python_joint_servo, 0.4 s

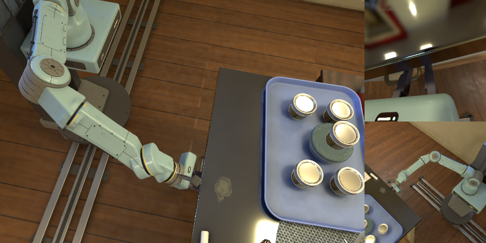R joints 73 76 53 71 -14 12 122, 641 -494 83, 83 -7 -56, -9 -100 0, 25. Torso joints 493. Camera 584 -719 922, -4 46 -89, 98 19 5
arm.servo_j([1.277, 1.320, 0.928, 1.233, -0.239, 0.211, 2.123])
arm.gripper.move(0.025)
torso.move(0.493)

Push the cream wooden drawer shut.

arm.servo_j([1.273, 1.318, 0.928, 1.234, -0.232, 0.206, 2.126])
arm.gripper.move(0.026)
